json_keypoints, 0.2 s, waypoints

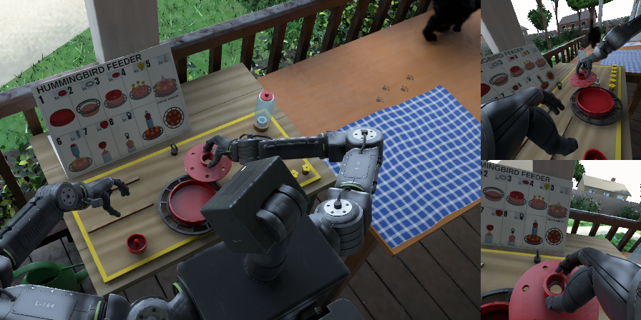R 542 -171 94, 18 45 -87, 93 -36 0, 38, tips 12 11 105, 20 61 105, 5 62 105, -8 34 52, -17 33 47. L 470 127 173, -32 -39 -87, -77 64 0, 50, tips 13 -8 104, 20 -71 105, 5 -70 105, -8 -34 55, -18 -33 50. Base. Camera -196 277 1281, 47 -36 -81, -51 -85 8
{"right": {"points": [520.7, -225.6, 199.2, 515.2, -160.9, 94.2, 569.0, -181.8, 94.4], "thumb": [12.3, 11.1, 104.5], "index": [19.9, 61.3, 105.3], "middle": [5.5, 61.6, 105.0], "ring": [-7.9, 33.9, 52.2], "little": [-17.4, 33.1, 47.0]}, "left": {"points": [508.4, 173.5, 277.1, 443.2, 149.6, 173.2, 497.0, 104.9, 173.3], "thumb": [12.9, -8.1, 104.1], "index": [19.7, -70.7, 105.5], "middle": [5.4, -70.5, 104.9], "ring": [-8.1, -33.8, 55.2], "little": [-17.9, -33.0, 50.0]}, "base": [0.0, 0.0, 0.000]}

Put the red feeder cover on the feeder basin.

{"right": {"points": [472.2, -170.2, 213.7, 473.4, -109.0, 108.3, 513.1, -124.3, 108.5], "thumb": [14.3, 34.5, 99.4], "index": [18.8, 49.9, 102.3], "middle": [4.5, 50.7, 101.2], "ring": [-7.9, 33.9, 50.2], "little": [-17.5, 33.1, 45.0]}, "left": {"points": [508.5, 173.3, 277.0, 443.4, 149.4, 173.1, 497.1, 104.8, 173.1], "thumb": [13.0, -7.7, 104.1], "index": [20.3, -70.9, 104.7], "middle": [5.4, -70.7, 104.9], "little": [-17.7, -33.0, 50.1]}}
